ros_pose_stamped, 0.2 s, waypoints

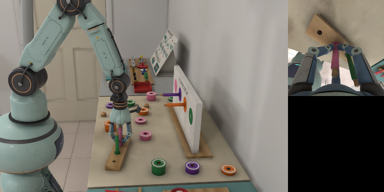R 352 -81 54, -1 1 -100, -1 -100 -1, 10, tips 0 -13 146, 10 6 146, -11 7 146. Base. Camera 349 -1236 729, 8 92 -38, 100 -8 1
pose: {position: {x: 0.3523, y: -0.0806, z: 0.0542}, orientation: {x: -1.000, y: 0.003, z: 0.004, w: 0.003}}
gripper: {position: 0.0097}
thumb: {thumb_x: 0.0000, thumb_y: -0.0134, thumb_z: 0.1462}
index: {index_x: 0.0105, index_y: 0.0059, index_z: 0.1464}
middle: {middle_x: -0.0114, middle_y: 0.0065, middle_z: 0.1463}
base: {forward: 0.0000, left: 0.0000, turn_left: 0.000}

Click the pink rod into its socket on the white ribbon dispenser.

pose: {position: {x: 0.3527, y: -0.0803, z: 0.0662}, orientation: {x: -1.000, y: 0.003, z: 0.002, w: 0.002}}
gripper: {position: 0.0000}
thumb: {thumb_x: 0.0000, thumb_y: -0.0007, thumb_z: 0.1397}
index: {index_x: -0.0055, index_y: -0.0033, index_z: 0.1364}
middle: {middle_x: 0.0048, middle_y: -0.0030, middle_z: 0.1361}
base: {forward: 0.0000, left: -0.0001, turn_left: 0.000}
